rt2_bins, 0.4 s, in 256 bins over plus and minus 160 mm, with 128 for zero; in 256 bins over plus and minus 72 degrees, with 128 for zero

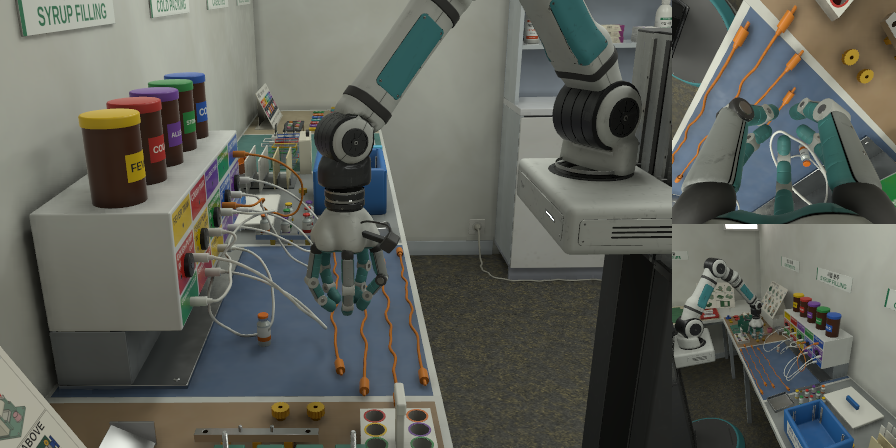R 504 243 922, 0 4 -100, 97 -24 -1, 33, tips 0 -24 147, 23 -7 146, 14 20 146, -14 20 146, -23 -8 146. Base. Camera 496 1192 1375, 2 -94 -33, -100 -2 -2

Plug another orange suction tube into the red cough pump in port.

0 128 128 125 128 128 128 202 128 128 128 128 128 128 128 128 128 128 128 128 128 128 128 128 128 128
